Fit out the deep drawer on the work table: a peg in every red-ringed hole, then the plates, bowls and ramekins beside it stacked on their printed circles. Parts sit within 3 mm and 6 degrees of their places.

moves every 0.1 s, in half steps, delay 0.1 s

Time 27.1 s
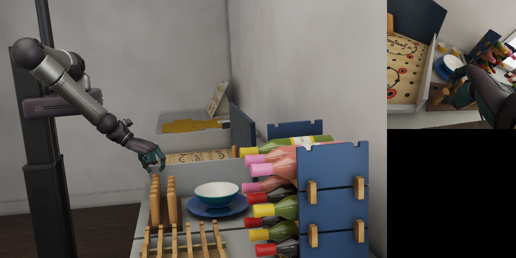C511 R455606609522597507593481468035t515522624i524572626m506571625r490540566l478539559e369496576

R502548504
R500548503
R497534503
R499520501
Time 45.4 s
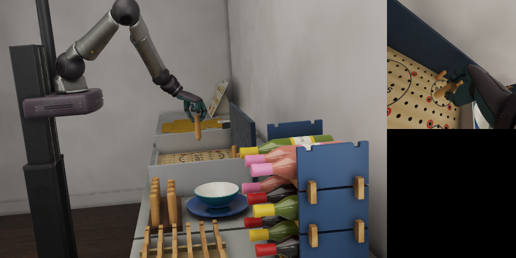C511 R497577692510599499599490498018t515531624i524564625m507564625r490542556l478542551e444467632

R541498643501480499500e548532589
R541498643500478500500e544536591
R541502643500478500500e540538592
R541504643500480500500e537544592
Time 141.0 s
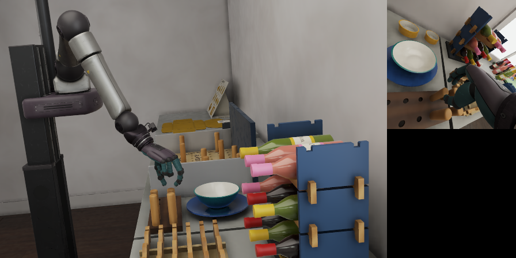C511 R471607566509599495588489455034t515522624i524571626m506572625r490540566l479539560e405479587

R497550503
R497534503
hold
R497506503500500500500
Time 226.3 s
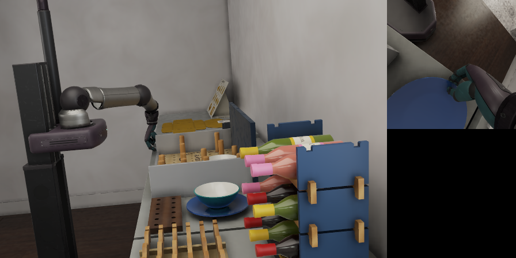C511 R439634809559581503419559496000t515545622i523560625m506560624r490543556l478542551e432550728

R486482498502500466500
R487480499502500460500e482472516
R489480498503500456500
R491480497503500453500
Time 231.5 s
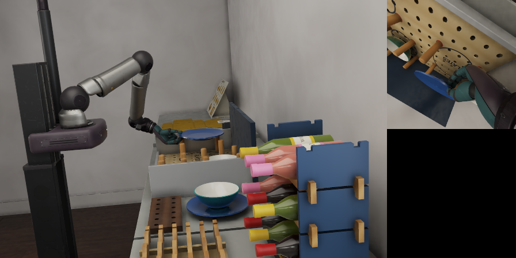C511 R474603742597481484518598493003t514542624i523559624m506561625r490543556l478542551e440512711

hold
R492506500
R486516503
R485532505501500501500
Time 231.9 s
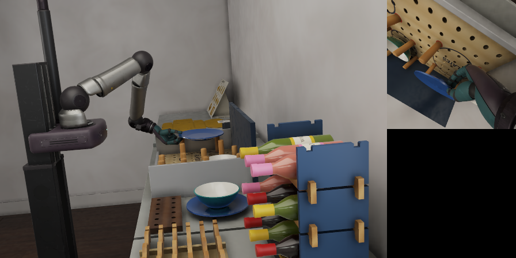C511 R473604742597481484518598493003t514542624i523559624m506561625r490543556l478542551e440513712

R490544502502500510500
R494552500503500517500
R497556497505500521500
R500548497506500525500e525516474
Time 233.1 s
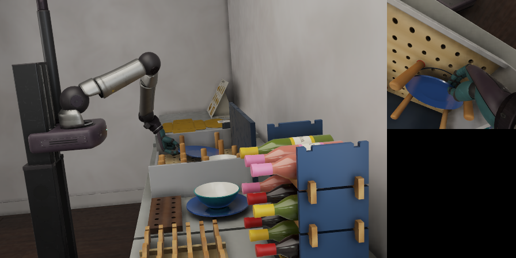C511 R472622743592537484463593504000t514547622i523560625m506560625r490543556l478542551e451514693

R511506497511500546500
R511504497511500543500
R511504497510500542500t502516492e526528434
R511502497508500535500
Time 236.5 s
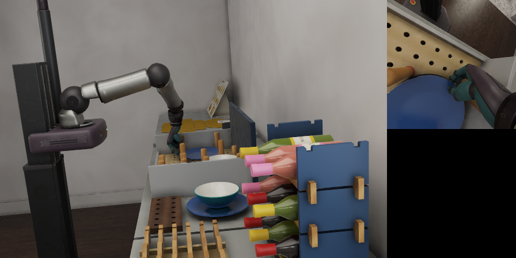C511 R475627744554584491418555514000t514548622i524562625m505561626r490543556l478542551e459527671

R496500499t500501500i500499500m500499500
Rt500498500i500502500m500502500
R493498499t500495500i500503500m499504499
R486496500t500488501i500504499m500505499r500499502l500499501
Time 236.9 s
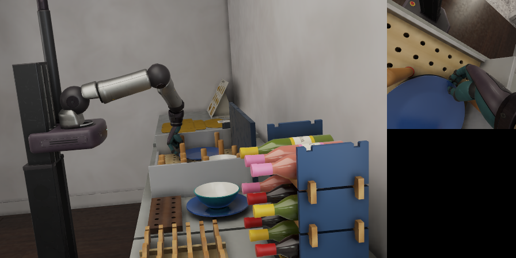C511 R474627744552585491416553514005t514544622i524565626m505564626r490543556l478542551e460527671

R477490501t501484502i500504500m501504499r500496504l501497503
R479466502t501486502i500501500m501499500r500499505l501498506e497484497
R484438502t501493502i500496500r500499503l500499504e494470492
R493412499t500498501i500496500r500500506l500500502e490454485
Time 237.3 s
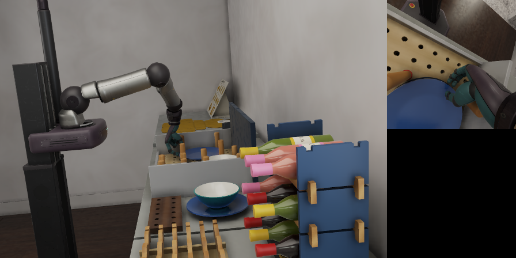C511 R472623744552585491416553514021t515530624i524567625m506565626r490541560l478540556e459525671

R496394499l500500502e487444482
R497386497e484442482
R499388499r500500502e482444484
R497402497l500500502e484452488
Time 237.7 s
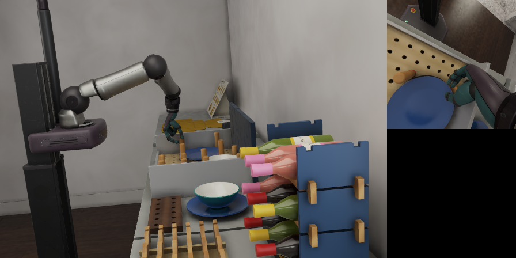C511 R471606744552585491416553514019t515530624i524564625m506564626r490541565l478540557e457515667

R497422497e487464491
R499450499
R499474499l501500501
Rl501499501
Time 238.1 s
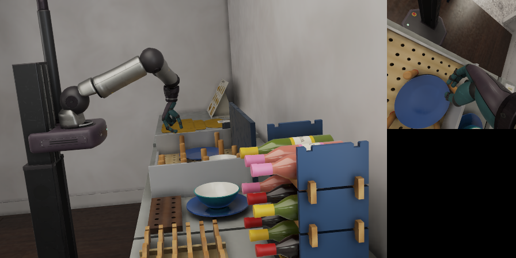C511 R471596744552585491416553514019t515530624i524564625m506564626r490540566l478540559e455511666

hold
hold
B500501500
B500506500
B500515500
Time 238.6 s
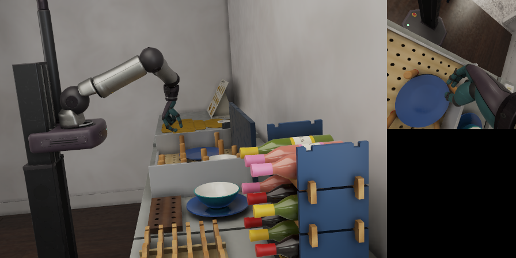C511 R471596745552585491416553514019t515530624i524564625m506564626r490540566l479539560e455510667

B500526500
B500536500
B500545500
B500552500
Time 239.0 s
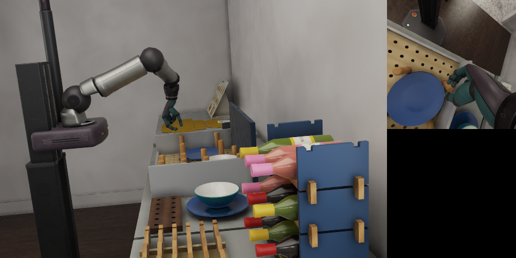C511 R471596757552585491416553514019t515530624i524564625m506564626r490540566l479539560e454510681

B500557500
B500561500
B500563500
B500563500
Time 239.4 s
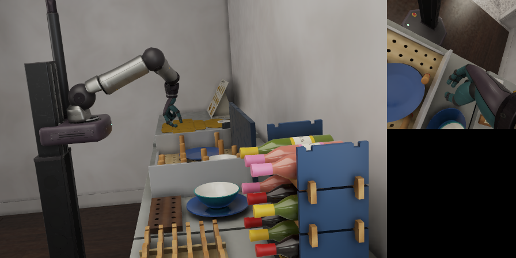C511 R470596783552585491416553514019t515530624i524564625m506564626r490540566l479539560e453510708

B500560500
B500557500
B500551500
B500544500
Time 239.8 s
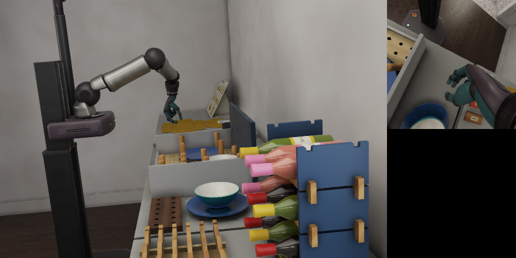C511 R469596809552585491416553514019t515530624i524564625m506564626r490540566l479539560e453510733

B500536500
B500527500
B500516500
hold
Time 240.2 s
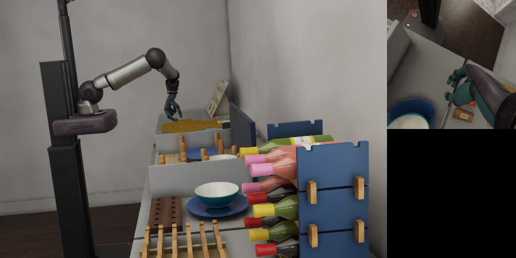C511 R469596824552585491416553514019t515530624i524564625m506564626r490540566l479539560e452510745

hold
hold
hold
hold
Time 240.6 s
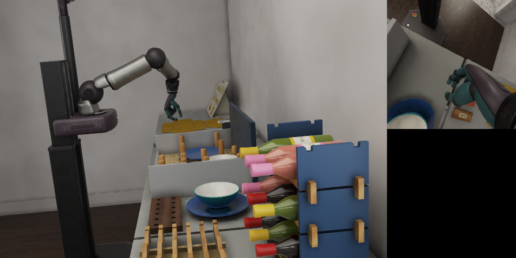C511 R469596823552585491416553514019t515530624i524564625m506564626r490540566l479539560e452510745

hold
hold
R503498497t500499500i500501500m501501500
R522498494498502496500
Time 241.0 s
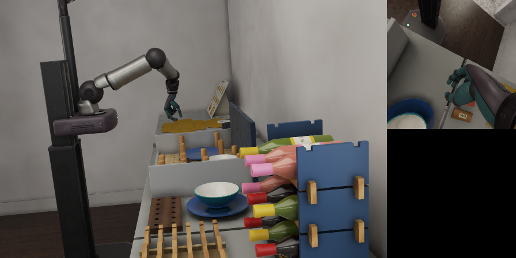C511 R469596824552585491416553514020t515530624i524564625m506564626r490540566l479539560e452510745

R548500490500506492500
R579504483498510487500t500499500
R604510480497512483500e506516508
R619520475497514480500e510526515
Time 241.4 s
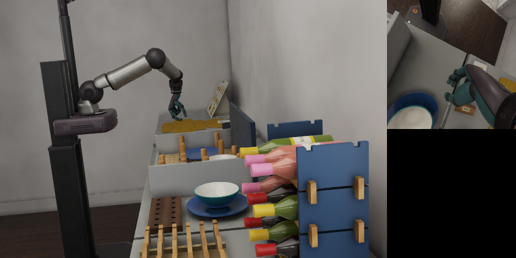C511 R480596822556582488420558517022t515528624i524565625m507565626r490540566l479539560e452511746

R624534476495514479500e512536519
R612554477495514482500
R596570480495510485500
R566576485497506489500
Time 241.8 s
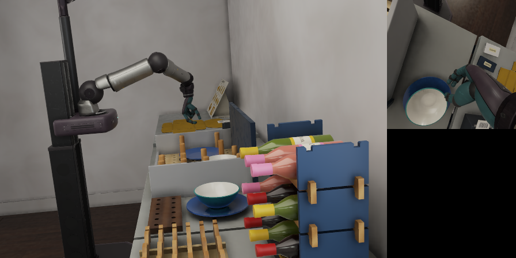C511 R499604818563576481428566521022t515528624i524565625m507565626r490540566l479539560e455518749

R538568492500504492500
R515546495
R503524497
hold
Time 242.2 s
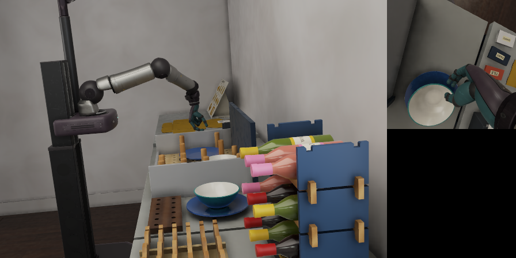C511 R504613817565573480430568522022t515528624i524565625m507565626r490540566l479539560e456523752

hold
hold
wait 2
R500514506
R506532511499500501500
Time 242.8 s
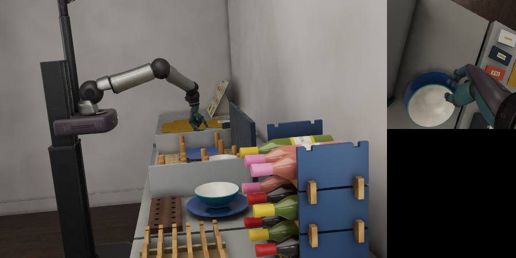C511 R504614818565573480430568522022t515528624i524565625m507565626r490540566l479539560e456523752

R514546508e506544522
R521550501e506546517
R524544492e506542508
R520536491
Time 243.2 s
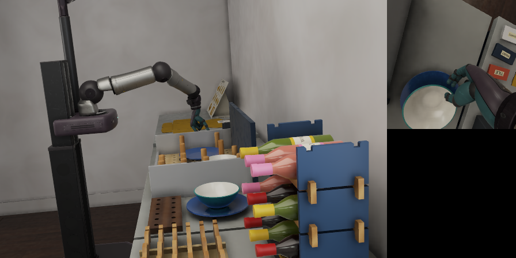C511 R507621819564574479430568522022t515528624i524565625m507565626r490540566l479539560e457530755

R511522494
hold
hold
hold
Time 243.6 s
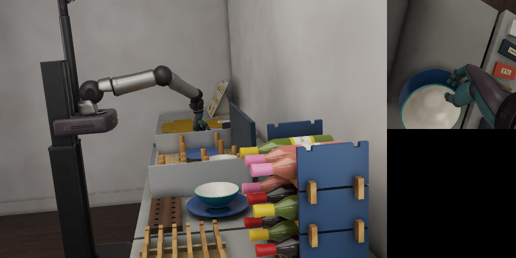C511 R509624818565573479430568522022t515528624i524565625m507565626r490540566l479539560e457532755

hold
Rt500505500i500495500m500494500
R499500499
Rt500505500i500494500m500494500
Rt500505500i500494500m500494500
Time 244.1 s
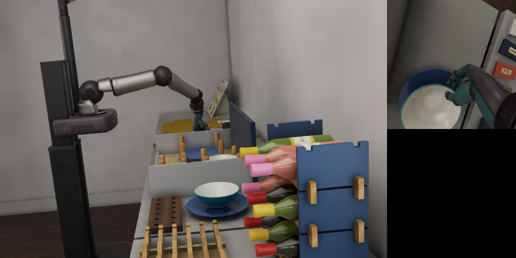C511 R509625818565573479430568522011t515533624i524559626m507559626r490540566l479539560e457532755

Rt500504500i500494500m500494500
Rt500505500i500494500m500494500
Rt500505500i500494500m500495500
Rt500505500m499499499
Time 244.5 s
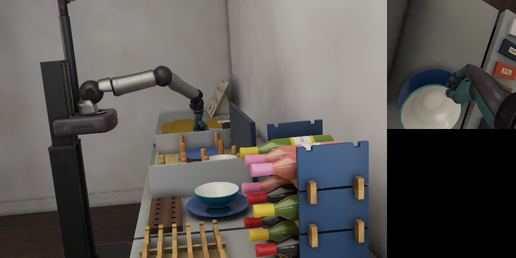C511 R509625818565573479430568522002t515537625i524554626m507554627r490540566l479539560e457532755

Rt501508497i499496498m499495497r500500499l500500499
Rt502517493i497493496m499491495r500500497l500500497
Rt502520491i497491495m499490495l501500497
Rt501516494i498493497m499492497r500500497
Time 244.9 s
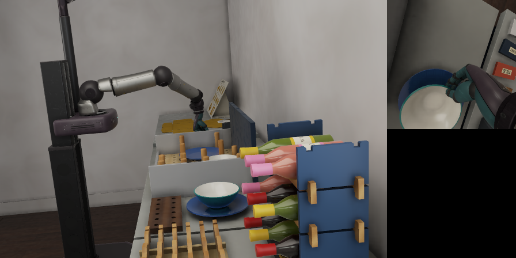C511 R509625818565574479430568522000t515538624i523552625m506552625r490540564l479539557e457533755

Rt501515494r500500497l501501497
Rm500493496
Rr500500497l500500498
R500498497t501516494r500500497l500500498
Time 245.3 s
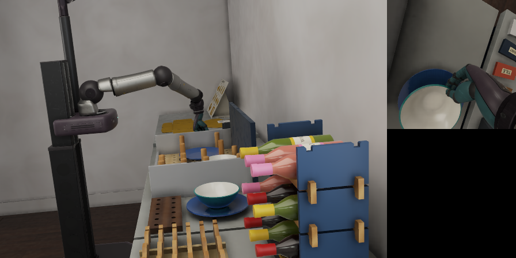C511 R509625818564574479430568522000t515538624i524553625m507553625r490540560l479539554e457533755

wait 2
Rm499492496r500501498l500501498
R499496499
hold
Rr499501499l500501499
R499484499
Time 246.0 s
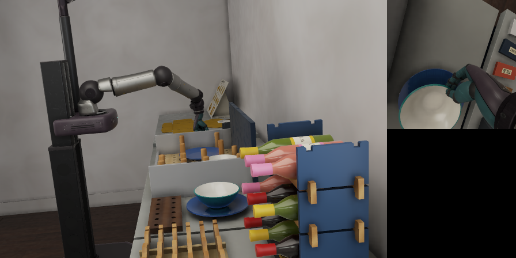C511 R509625818564574479430568522000t515538624i524553625m507553625r490541557l479541551e457533755

R499466499
R497442497r500502499
R497420497
R497400497t501519492i498492496m499490495e493450488
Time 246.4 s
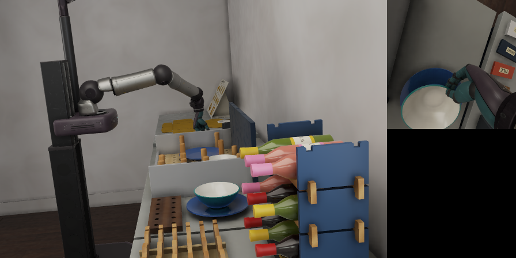C511 R509620818564574479429567522001t515537624i524553625m507553625r490543556l478541551e457528754

R499386499500500497500t501522491i498491496m498489495e490446488
R497382497t501523490
R497382497
R497392497
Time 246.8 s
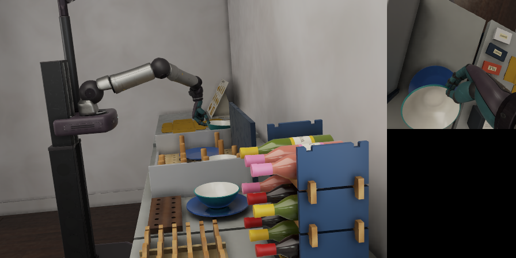C511 R509602818565574480430568522000t514538624i524552625m505553625r490543556l478541551e455519752

R499410499
R499434499
hold
hold
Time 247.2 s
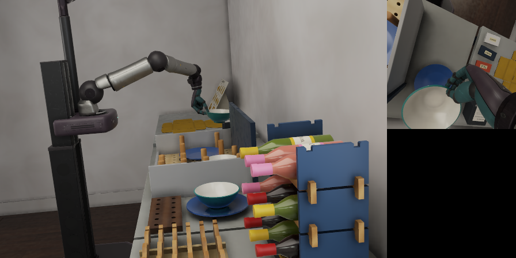C511 R509589818565574480430568522000t514538624i524552625m505553626r490543556l478541551e453513751

hold
hold
R497474497
R497450497e496486499
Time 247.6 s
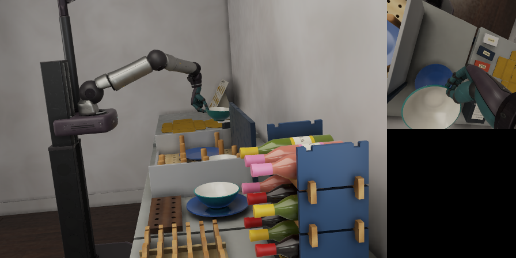C511 R509588818565574480430568522000t514538624i524552625m505553626r490543556l478541551e452512751

R498416496e490474499
R498396490500502497500
R501386473500508497500
R500386450500512497500
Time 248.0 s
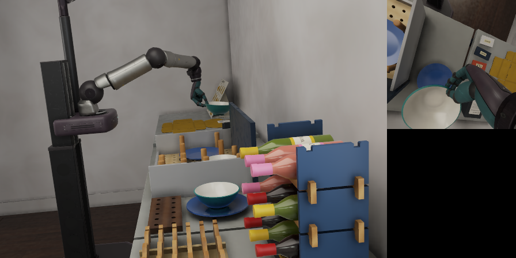C511 R509575817565573479430568522000t514538624i524552625m505553626r490543556l478541551e450507750

R502408419498520496500
R502434395498526496500e479458431
R505464378498532496500
R506482368500534497500
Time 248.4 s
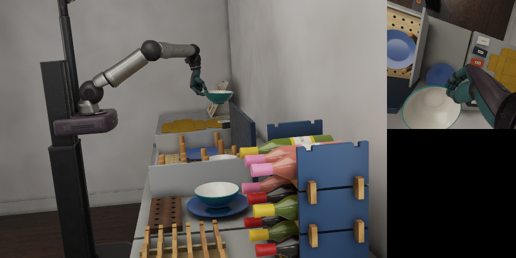C511 R510561802562572471435569531000t514538624i524552625m505553626r490543556l478541551e446499740

R506492365498534496500i497490496m501488494
R506496365497534497500
R506496365497534497500e474482426
R506498365497536497500i497491496m497489494
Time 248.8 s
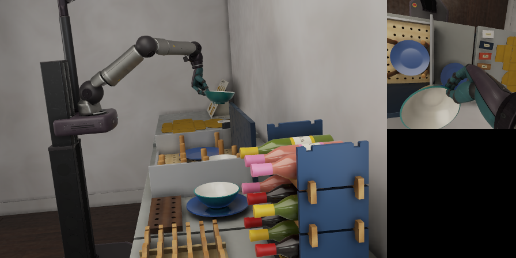C511 R511560780556571459443570542000t514538624i523551625m509554626r490543556l478541551e442495727

R507498367498534496500
R506498365498534496500i498493497m496488494
R506498365498534496500e471492440
R506496365497534497500
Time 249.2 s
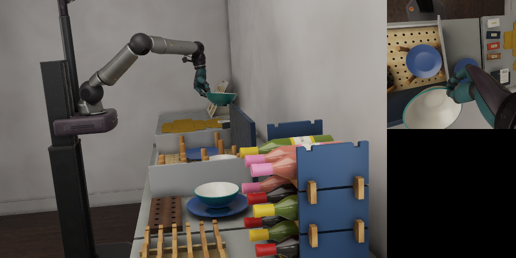C511 R512560761550571450451571551000t513538624i523551625m506554626r490543556l478541551e437492716

R508498365497534497500
R508498365497536497500
R508500365497536497500
R506500365497534497500t504522491m499487493e480506457
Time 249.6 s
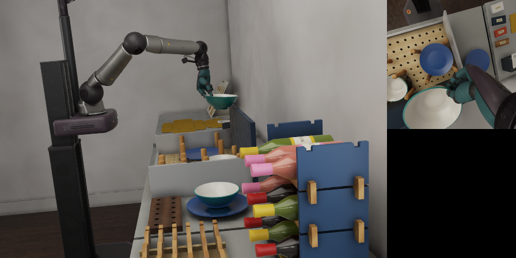C511 R514560739539570440463572559000t513539624i523552625m506554626r490543556l478541551e433492708

R506506365497534497500e486512457
R507512367497534497500
R507524370497534497500
R507532372494532497500
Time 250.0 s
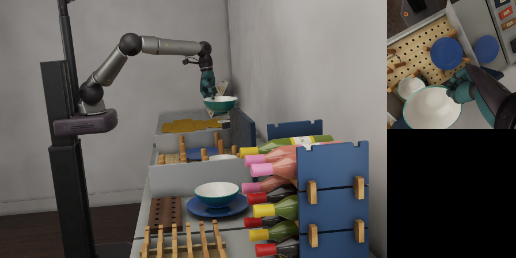C511 R515562717528569433475572565000t514538624i523552625m503553625r490543556l478541551e430494701

R506548377496530499500
R505562384496528499500e509542467
R505578395497526497500e513554463
R506592409497524497500e517560467
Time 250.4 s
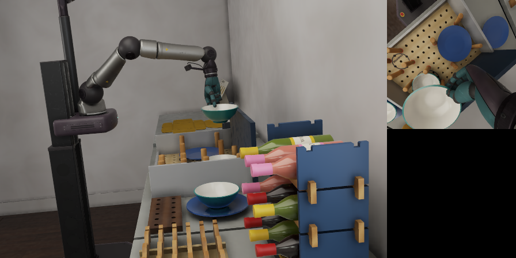C511 R516572695515568428488573567000t514538624i523552625m503553625r490543556l478541551e431500695

R503606426496520499500
R502616445496514499500
R500616462496510499500
R499610477
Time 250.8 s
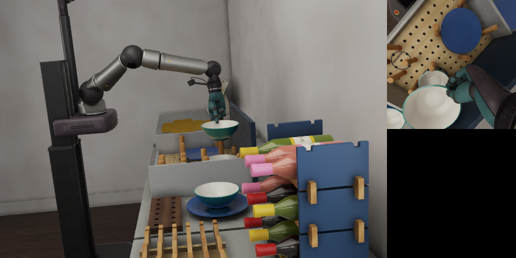C511 R517590684508567426495574567000t514538624i523552625m503553625r490543556l478541551e434509692

R497594489t502522491i498490496
R497574497
R497546500
hold
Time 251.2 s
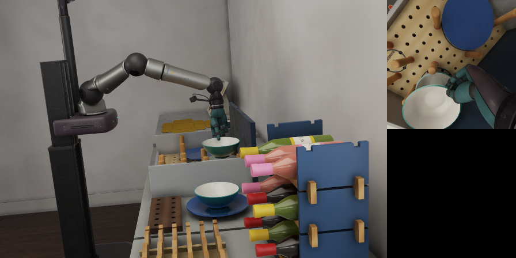C511 R517603682507567426496574567000t514538624i523552625m503553625r490543556l478541551e437516691

R499506501500500500500
hold
Rt501522491m502488494
hold
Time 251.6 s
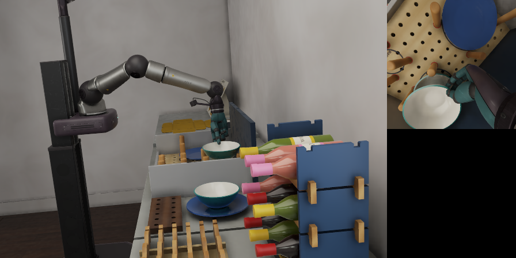C511 R517605682507567426496574567000t514538624i523552625m503553625r490543556l478541551e437516691

hold
hold
hold
R497496503
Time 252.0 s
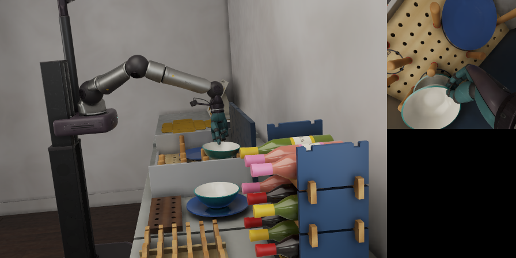C511 R517605682507567426496574567000t514538624i523552625m504553626r490543556l478541551e437516691

hold
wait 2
R496500507497500494500
R492504514495500490500e490492493
R491514516494500489500
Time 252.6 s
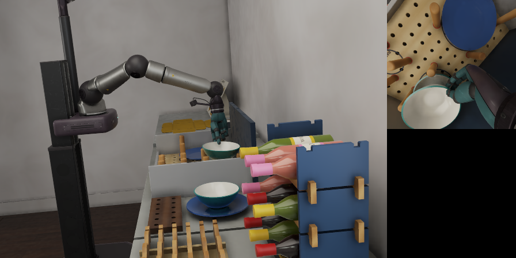C511 R517605683509567426498574567000t514538624i523552625m504553626r490543556l478541551e436516691

R493526513495500490500
R496534507
R496538504
R497528503t500523490
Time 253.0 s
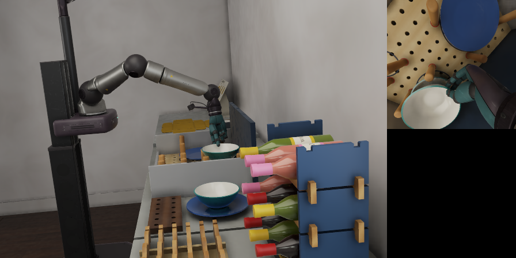C511 R516609685511565425501575566000t514538624i523552625m504553626r490543556l478541551e436517690

hold
hold
hold
hold
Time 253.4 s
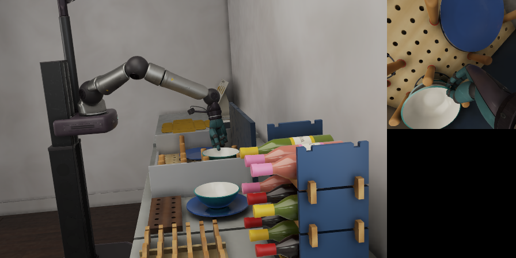C511 R516612685511565425501575566000t513538624i523552625m504553626r490543556l478541551e437518690

hold
hold
R497500500
R499504499500500500500
R499506499504500501500
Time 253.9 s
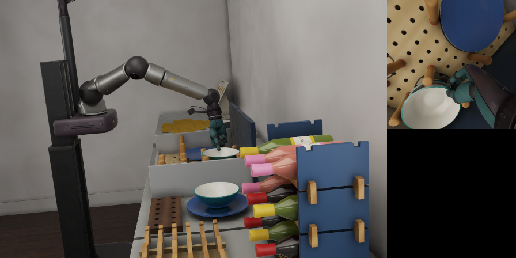C511 R516613685511565425501575566000t513538624i523552625m504553626r490543556l478541551e437518690

R500506497506500500500
hold
hold
R499498501500500500500
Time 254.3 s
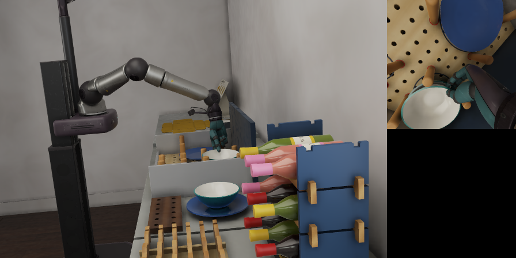C511 R516614684511568427500573568000t513538624i523552625m504553626r490543556l478541551e436519689

hold
hold
hold
R497496500500500500500t500512496i499495498m501493497
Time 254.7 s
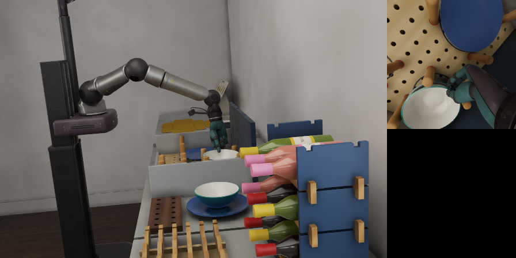C511 R517614684511568428500573569000t513538624i523552625m504553626r490543556l478541551e436520689

Rt500499500i500499500m500499500
R499494501t500498500i500502500m499502500
R497492503t500497500i500504500m499504500
R497480509t500495499i500509500m500509499r500499502l500499501
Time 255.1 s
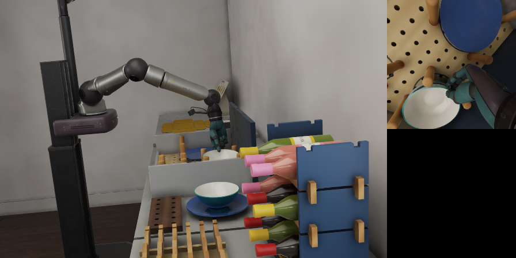C511 R516614684511568428500573569005t513535624i524554625m504555626r490543556l478541551e436519689

R498466514t501495500i500509500r500496503l501498505
R496440516t501498500i500508500m502504500r500499505l501498505
R496422513i500504500r500499503l501498504e486462503
R496416507t501501500i500499500r500501505l500500504
